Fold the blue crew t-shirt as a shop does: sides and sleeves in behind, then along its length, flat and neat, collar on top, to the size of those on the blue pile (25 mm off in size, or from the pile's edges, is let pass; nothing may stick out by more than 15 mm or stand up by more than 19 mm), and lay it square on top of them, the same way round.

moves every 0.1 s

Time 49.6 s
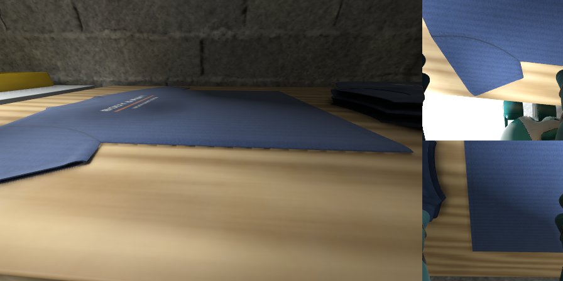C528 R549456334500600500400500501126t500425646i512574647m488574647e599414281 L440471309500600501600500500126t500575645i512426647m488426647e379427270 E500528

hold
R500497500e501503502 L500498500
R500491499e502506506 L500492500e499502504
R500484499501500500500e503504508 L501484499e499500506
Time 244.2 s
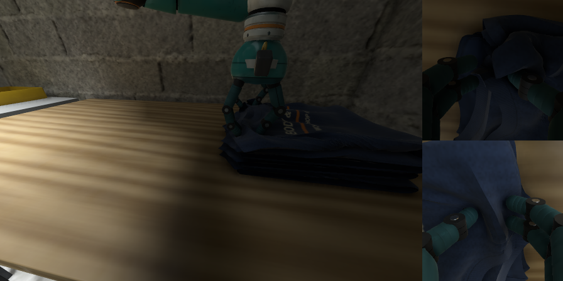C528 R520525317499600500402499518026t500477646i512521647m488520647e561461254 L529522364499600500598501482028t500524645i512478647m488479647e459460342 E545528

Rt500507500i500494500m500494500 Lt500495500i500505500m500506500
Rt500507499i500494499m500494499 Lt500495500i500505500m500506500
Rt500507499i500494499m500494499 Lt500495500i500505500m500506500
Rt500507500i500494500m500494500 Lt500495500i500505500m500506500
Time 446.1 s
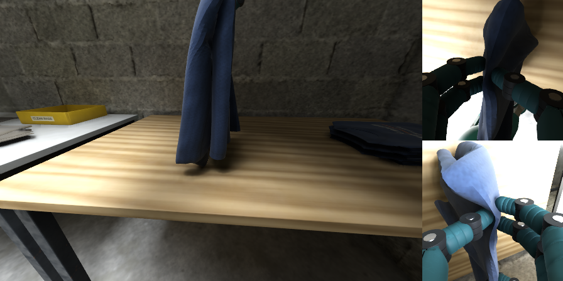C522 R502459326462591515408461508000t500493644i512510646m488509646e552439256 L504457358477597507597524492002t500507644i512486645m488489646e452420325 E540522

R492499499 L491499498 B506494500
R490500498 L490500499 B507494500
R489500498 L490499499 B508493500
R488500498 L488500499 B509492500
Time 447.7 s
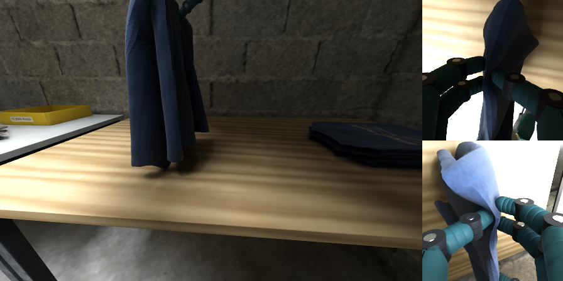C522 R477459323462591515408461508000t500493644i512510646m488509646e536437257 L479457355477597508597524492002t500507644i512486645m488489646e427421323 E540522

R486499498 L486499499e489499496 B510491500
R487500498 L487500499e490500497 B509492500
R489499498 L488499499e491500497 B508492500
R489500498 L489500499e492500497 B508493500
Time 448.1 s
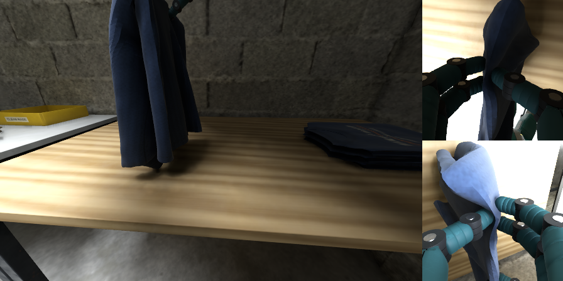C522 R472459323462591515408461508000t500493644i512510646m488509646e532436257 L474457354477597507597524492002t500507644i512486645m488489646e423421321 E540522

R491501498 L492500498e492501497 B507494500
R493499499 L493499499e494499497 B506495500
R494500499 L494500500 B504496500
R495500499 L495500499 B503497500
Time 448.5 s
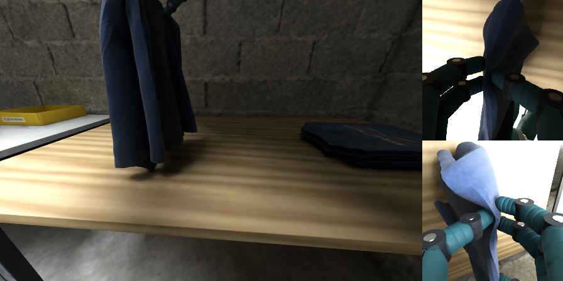C522 R469459322462591515408461508000t500493644i512510646m488509646e529436257 L471457354477597507597524492002t500507644i512486645m488489646e420421320 E540522

hold
L499499500
R499500500
hold
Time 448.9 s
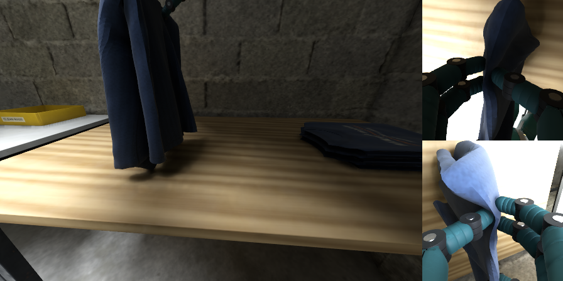C522 R468459322462591515408461508000t500493644i512510646m488509646e529435257 L471457353477597507597524492002t500507644i512486645m488489646e420422320 E540522

L500500500
hold
hold
hold
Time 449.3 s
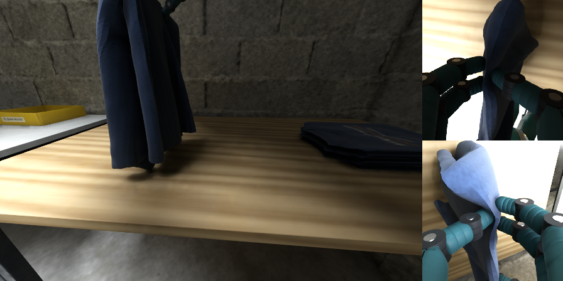C522 R468459322462591515408461508000t500493644i512510646m488509646e529435257 L471457353477597508597524492002t500507644i512486645m488489646e420422320 E540522

hold
hold
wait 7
B501501500
B509506500
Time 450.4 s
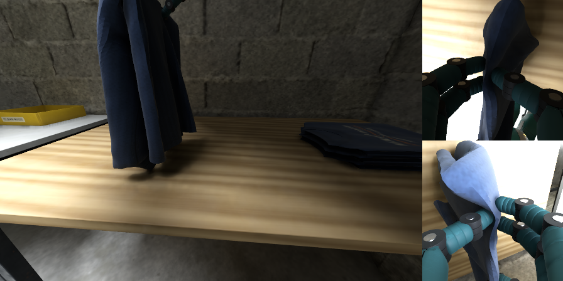C522 R468459322462591516408461508000t500493644i512510646m488509646e529435257 L471457353477597508597524492002t500507644i512486645m488489646e420422320 E540522

B520515500
B531523500
B538527500
B540528500
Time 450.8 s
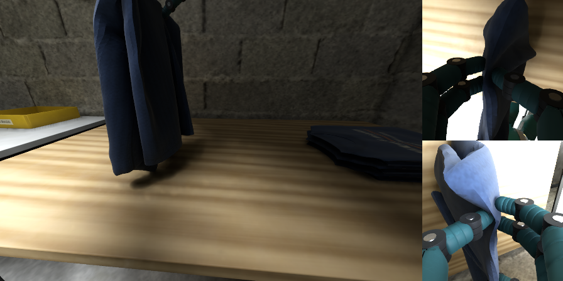C522 R468459322462591516408461508000t500493644i512510646m488509646e529435257 L471457353477597508597524492002t500507644i512486645m488489646e420422320 E540522

B535525500
B526519500
B514510500
hold
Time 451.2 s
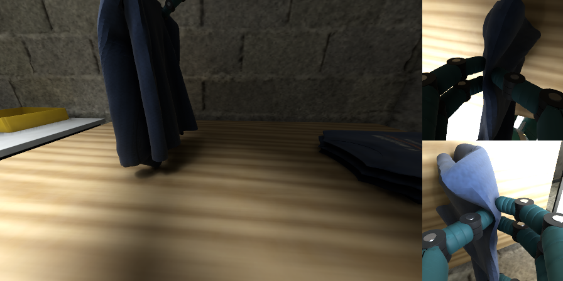C522 R468459322462591515408461508000t500493644i512510646m488509646e529435256 L471457354477597507597524492002t500507644i512486645m488489646e420421320 E540522

hold
hold
hold
hold
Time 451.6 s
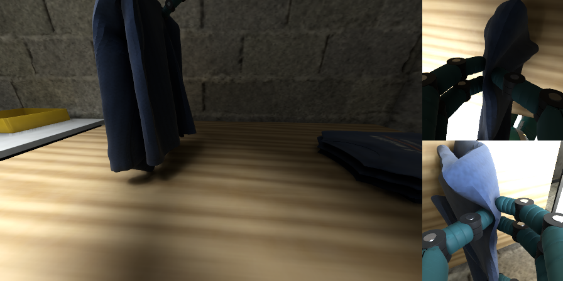C522 R468459322462591516408461508000t500493644i512510646m488509646e529435257 L471457353477597508597524492002t500507644i512486645m488489646e420422320 E540522

hold
L500499499
hold
hold
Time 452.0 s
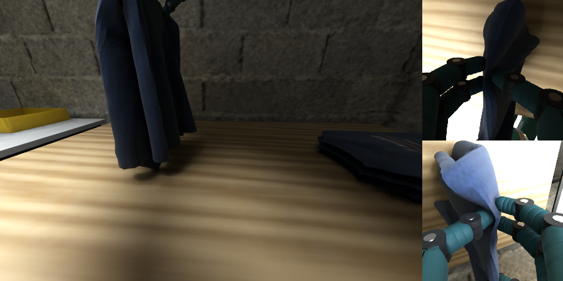C522 R468459322462591516408461508000t500493644i512510646m488509646e529435257 L471457353477597508597524492002t500507644i512486645m488489646e420422320 E540522

hold
hold
hold
hold
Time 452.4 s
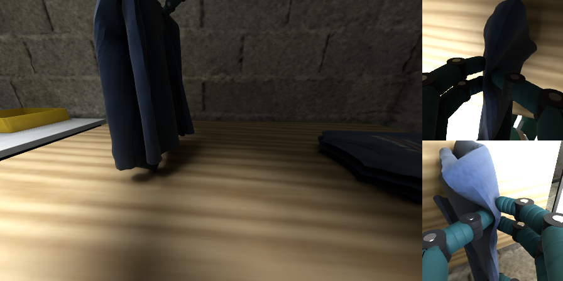C522 R468459322462591515408461508000t500493644i512510646m488509646e529435257 L471457353477597508597524492002t500507644i512486645m488489646e419422320 E540522

hold
hold
hold
hold
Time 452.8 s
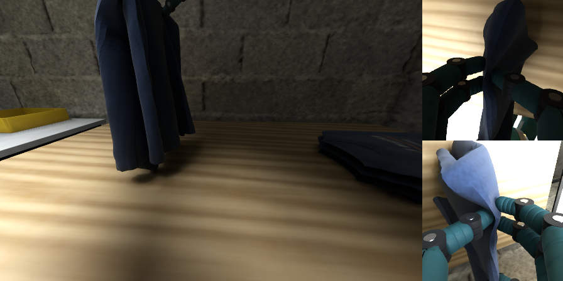C522 R468459322462591515408461508000t500493644i512510646m488509646e529435257 L471457353477597507597524492002t500507644i512486645m488489646e419422320 E540522

hold
hold
hold
hold
hold
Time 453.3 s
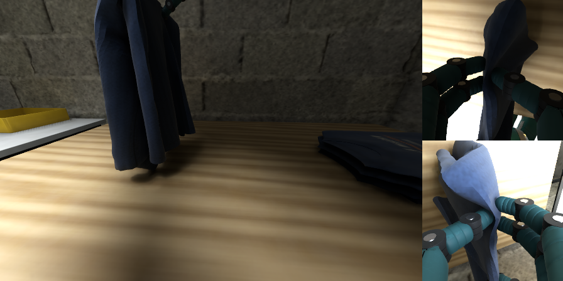C522 R468459322462591515408461508000t500493644i512510646m488509646e529435257 L471457353477597507597524492002t500507644i512486645m488489646e419422320 E540522

hold
hold
hold
hold
R501500501 L501500501
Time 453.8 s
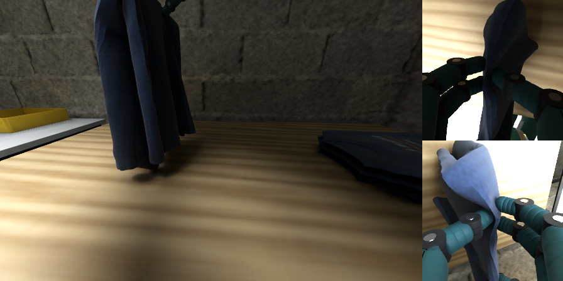C522 R468459322462591515408461508000t500493644i512510646m488509646e529435257 L471457353477597507597524492002t500507644i512486645m488489646e419422320 E540522

R502500502 L502500502
R504500504 L504500504
R506500506501500500500 L506500506501500500500
R508500507 L507500508
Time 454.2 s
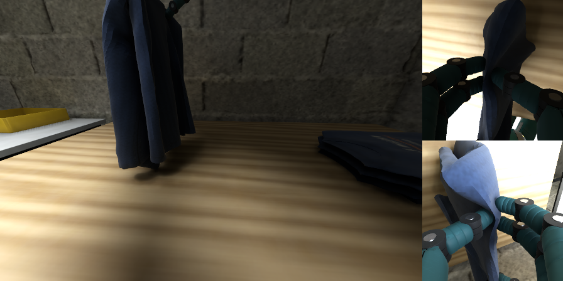C522 R470459324462591516408461507000t500493644i512510646m488509646e528435256 L473457355477597508597524492002t500507644i512486645m488489646e421421321 E540522

R510500509501501500500 L509501509501501500500
R511501510501501500500 L511501510502501500500
R512502511502501501500 L512501511
R513502512502501501500 L513502512502500500500
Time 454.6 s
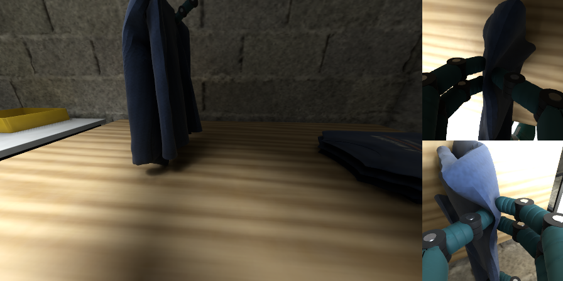C522 R475459329462591518409460508000t500493644i512510646m488509646e529436257 L477458360477597510597524492002t500507644i512486645m488489646e426420322 E540522

R515503512502501500500 L514503512502501500500
R515504510502501500500 L515504511503501500500
R517504510502501500500 L517505510
R518505508 L518505509502500500500
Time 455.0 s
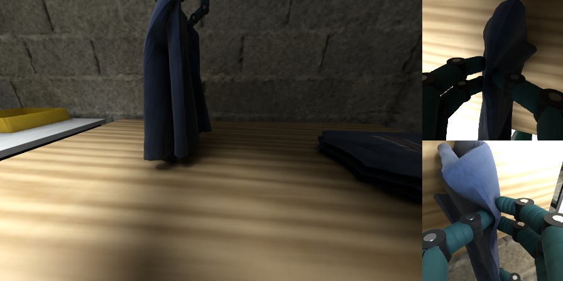C522 R482461333462590521409460508000t500493644i512510646m488509646e531437257 L484460365477596513597524492002t500507644i512486645m488489646e433420323 E540522

R518507507501500500500 L518507507
R519511506501501499500 L519512506501501499500
R519515505 L519516505e515500502
R519519504500500499500 L520519505501500499500
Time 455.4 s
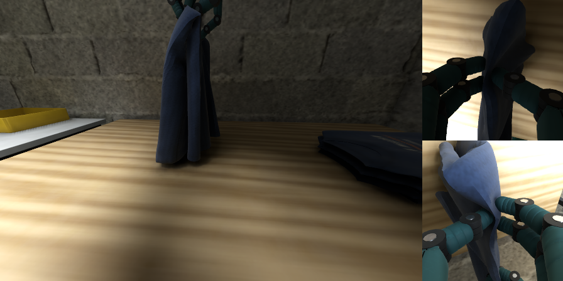C522 R491467336463590522408461508000t500493644i512510646m488509646e538440259 L493465367478596514597524491002t500507644i512486645m488489646e440420325 E540522

R519520503500500498500 L520520504
R519519502500500498500 L519520502500500498500
R518518500 L518519500
R518518497500500498500e522511500 L518518498
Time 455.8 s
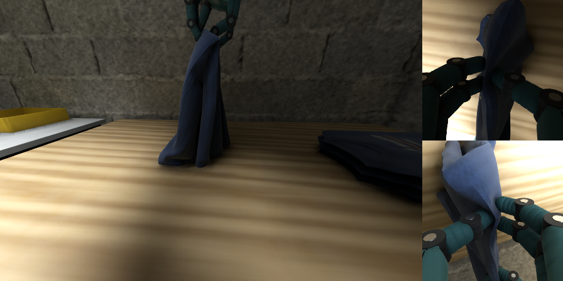C522 R498474336465591522408463508000t500493644i512510646m488509646e547447259 L500473368479597514597522492002t500507644i512486645m488489646e446422326 E540522

R518517496499500498500e522510497 L518517496500500499500
R518516494 L518516495500500498500
R517517493499500499500 L517517494
R516514492500500498500 L516515492499500499500
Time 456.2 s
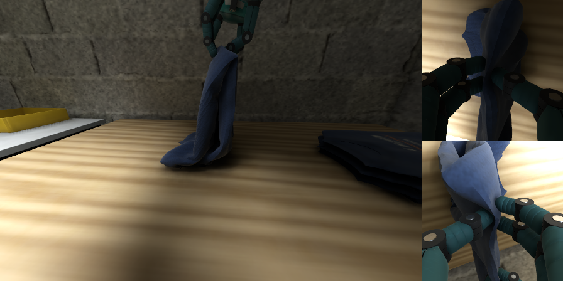C522 R506483334468592521407465508000t500493644i512510646m488509646e556452258 L509481365481597514598521492002t500507644i512486645m488489646e452424327 E540522

R515514491 L514515491499500499500
R514514490499499499500 L514514490
R512513490499499499500 L513513490500500499500
R511511490499500499500 L511512490
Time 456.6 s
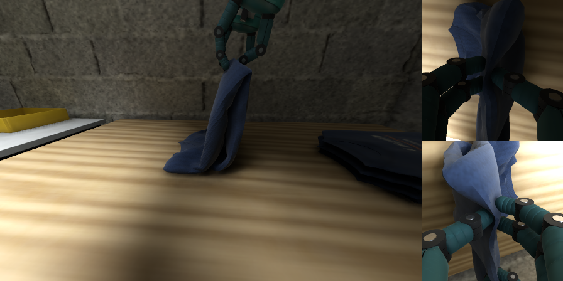C522 R511488330469593520406467508000t500493644i512510646m488509646e565457257 L514486361482597513598520492002t500507644i512486645m488489646e455426328 E540522

R511510490 L510511490499500498500
R510509490500500499500 L510509490
R509509491 L508508492
R506507492499500499500 L507507493
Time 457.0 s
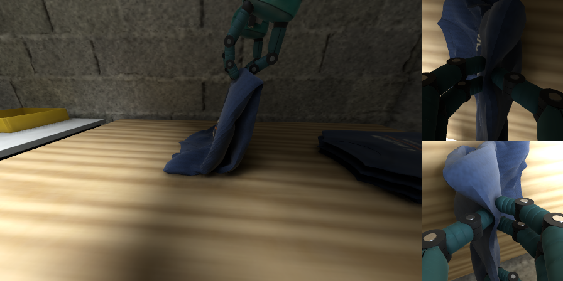C522 R516492326470593520406468508000t500493644i512510646m488509646e571461254 L518491357483598512598518492002t500507644i512486645m488489646e458427329 E540522

R505505493499500499500 L505506494
R503503495 L503503496
R503502497 L502502498
hold
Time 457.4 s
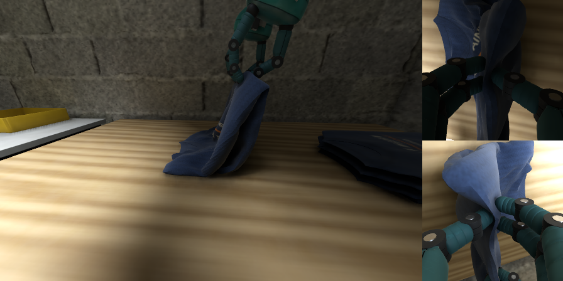C522 R518494324471594520405469508000t500493644i512510646m488509646e574463253 L520492355483598512598518492002t500507644i512486645m488489646e459428329 E540522

hold
hold
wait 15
R501502500 L501501500500500499500
R503504499 L503503499
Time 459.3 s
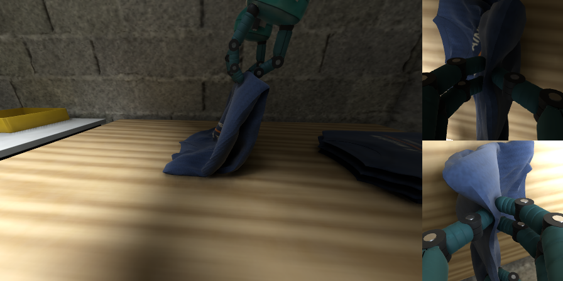C522 R518494324471594520405469508000t500493644i512510646m488509646e574463253 L520493355484598512598517492002t500507644i512486645m488489646e459428329 E540522

R506506499500500499500 L506506499
R508508499 L508509499
R511511498500500499500 L510511499500500499500e510501499
R513513498500500499500 L512513499500500498500e511503500
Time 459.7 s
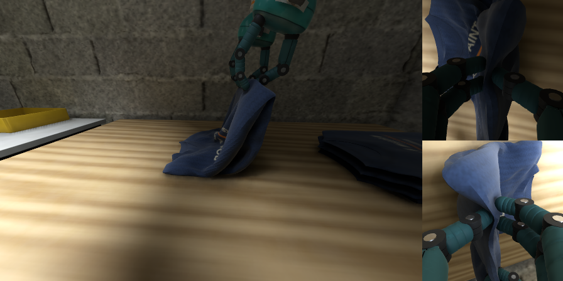C522 R521498323472594520405470508000t500493644i512510646m488509646e576465252 L523496355484598512598517492002t500507644i512486645m488489646e462429329 E540522

R515514498500500498500 L515513498
R517515498 L516515498500500498500
R518515498500500499500 L518515498
R519515498500500498500e511504493 L518516499500500498500
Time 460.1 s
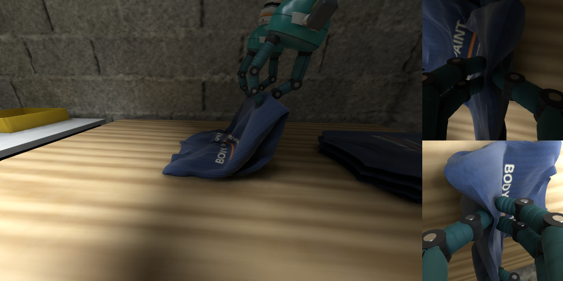C522 R528504322474595520404472508000t500493644i512510646m488509646e580469249 L530503354487598512599514492002t500507644i512486645m488489646e467432329 E540522

R519515498 L520515499
R519514499500500498500 L520515498500500498500
R520514499 L520514498
R519512499500501498500 L519513499
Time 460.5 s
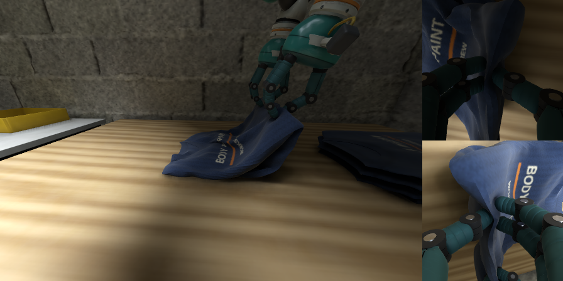C522 R537511322477595519404475508000t500493644i512510646m488509646e585471246 L539509353489599511599512492002t500507644i512486645m488489646e475437328 E540522

R518511498 L518512499
R516510498500500499500 L517510499500500499500
R515508499499500499500 L515508499
R512506500 L513506500
